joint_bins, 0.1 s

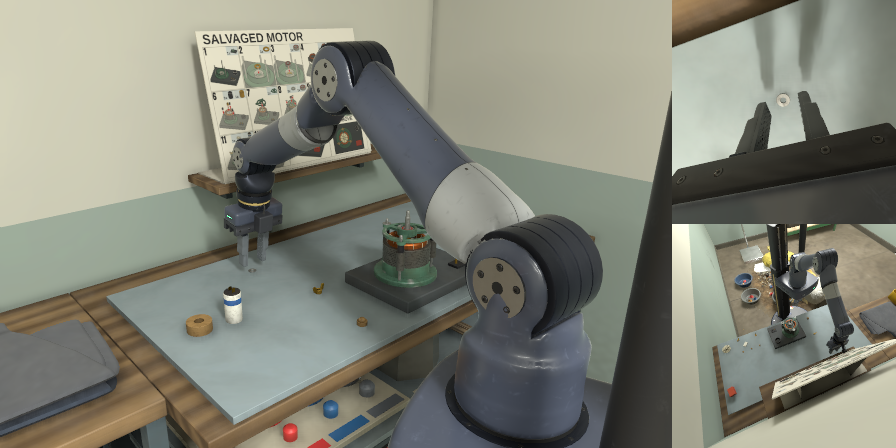R joints 23 65 50 1 57 -5, 650 -253 45, 13 -4 -99, -33 -95 0, 34. Torso joints 534. Base. Camera -24 585 514, 46 -82 -35, -87 -49 0

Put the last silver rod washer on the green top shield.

128 131 127 128 126 128 78 128 128 128 128
